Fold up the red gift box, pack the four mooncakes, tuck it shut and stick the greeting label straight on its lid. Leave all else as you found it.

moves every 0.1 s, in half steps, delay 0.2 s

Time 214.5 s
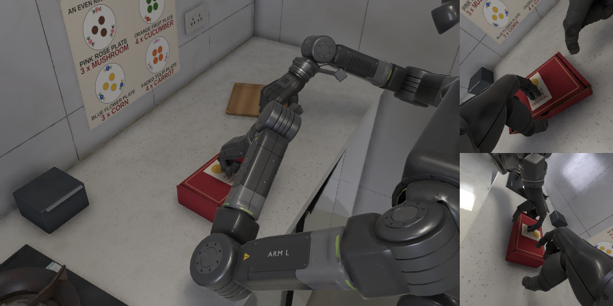C538 R528659485483598488421479442045t515506624i515588625m506544575r490540566l479540559e625645511 L507672453503600498579496438048t515485624i524421626m506421625r490460566l479461560e497655372

L502510496m501500500
L502500496
L500490496
L500480498
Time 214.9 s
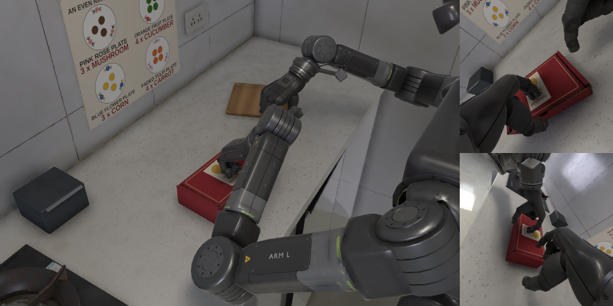C538 R529659484483598488421479442045t515506624i515588625m506544575r490540566l479540559e625645510 L507673453502600499579497438048t515484624i524421626m506421625r490460566l479461560e497656371

L500476498
hold
hold
hold
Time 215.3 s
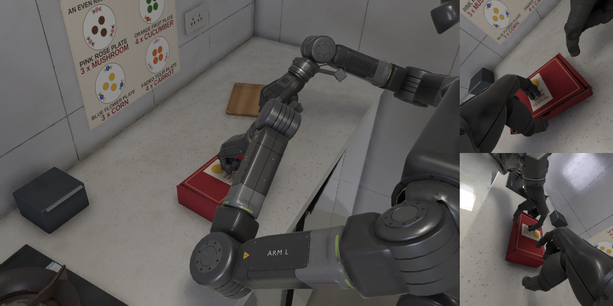C538 R528659485483598488421479442045t515506624i515588625m506544575r490540566l479540559e625645511 L507670453503600498579496438048t515484624i524421626m507421625r490460566l479461560e497654372

hold
L496456494500506500500t500505500i500496500m500496500e486474505
L493420486502512502500t500511500i500490500m500490500e464440500
L484428473504522502500i500490500m500490500e448428467
L478468463504532500500e454454433
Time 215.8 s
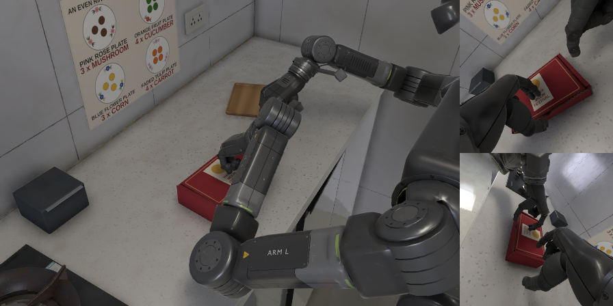C538 R528659485483598488421479442045t515506624i515588625m506544575r490540566l479540559e625645510 L506664452503600498577497436053t515487624i524419626m507419625r490460566l479461560e493649372

L473490456504538500500e469482416
L473498456506540500500
L474502458506538500500
L474504458506538500500e497512420
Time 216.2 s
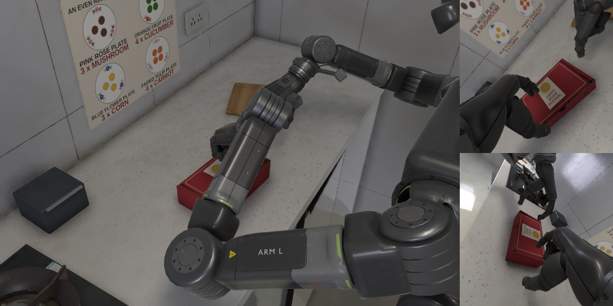C538 R528659484483598488421479442045t515506624i515588625m506544575r490540566l479540559e625645510 L501658445501600500560499420069t515495624i524411626m507411625r490460566l479461560e486643357

L472502458506538500500e501510422
L472502458506540500500e502504424
L472500458506538500500
L472502458506538502500
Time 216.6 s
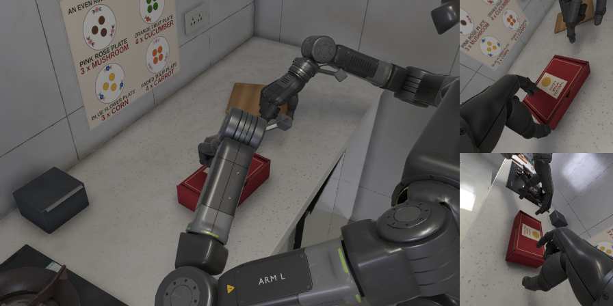C538 R528659485483598488421479442045t515506624i515588625m506544575r490540566l479540559e625645511 L496659437501600504536503407069t515495624i524411626m507411625r490460566l479461560e486644341

L472502458506538502500
L472502458506538500500
L472502458506538500500
L474502458506540502500
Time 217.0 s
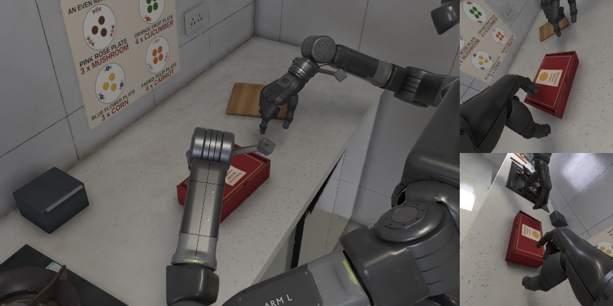C538 R528659484483598488421479442045t515506624i515588625m506544575r490540566l479540559e625645511 L490659429502600508509508401069t515495624i524411626m507411625r490460566l479461560e487642327

L474502458506540502500
L472502460506540502500
L472502460504540500500
L474502462504536500500
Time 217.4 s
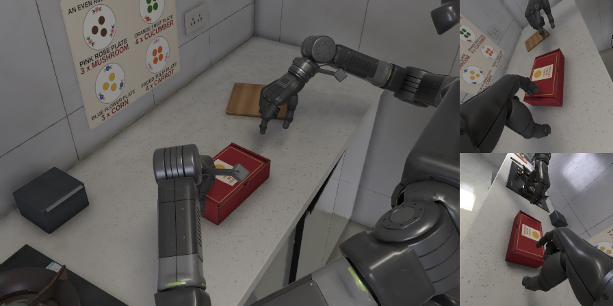C538 R528659484483598488421479442045t515506624i515588625m506544575r490540566l479540559e625645511 L484660420503599511481512403069t515495624i524411626m507411625r490460566l479461560e489641320

L485500475504522502500
L495500490502510502500
hold
hold
